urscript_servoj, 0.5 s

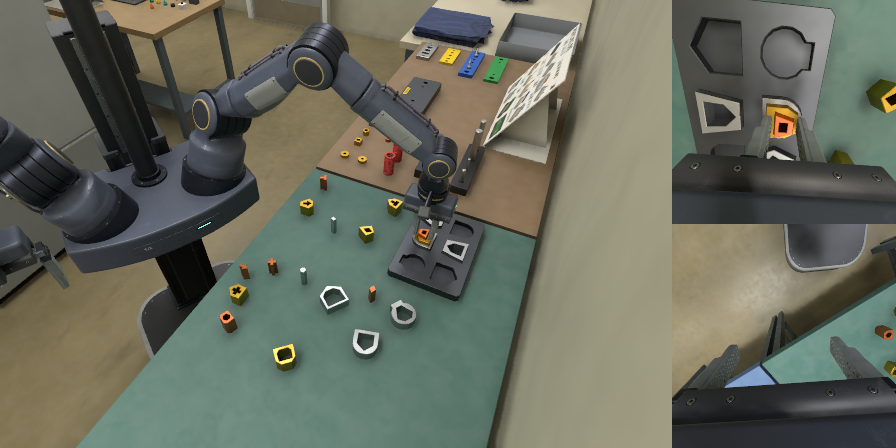R joints -11 1 -11 113 -22 67 9, 352 -272 240, 0 0 -100, 0 100 0, 110. L joints 12 48 -37 73 13 54 77, 491 498 54, 0 0 -100, -87 -49 0, 29. Torso joints 535. Base. Camera 950 -57 807, -58 38 -72, 55 83 -1
servoj([-0.1940, 0.0175, -0.1949, 1.9757, -0.3762, 1.1755, 0.1501]) # right
rq_move(0) # right
servoj([0.2070, 0.8309, -0.6484, 1.2763, 0.2233, 0.9406, 1.3429]) # left
rq_move(187) # left
set_torso([0.535])
set_base([0.000, 0.000, 0.0000])

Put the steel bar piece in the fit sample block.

servoj([-0.1941, 0.0165, -0.1948, 1.9763, -0.3763, 1.1756, 0.1502]) # right
servoj([0.1512, 0.7489, -0.6694, 1.3526, 0.1896, 0.9517, 1.3356]) # left
rq_move(197) # left
set_base([0.000, 0.000, -0.0004])
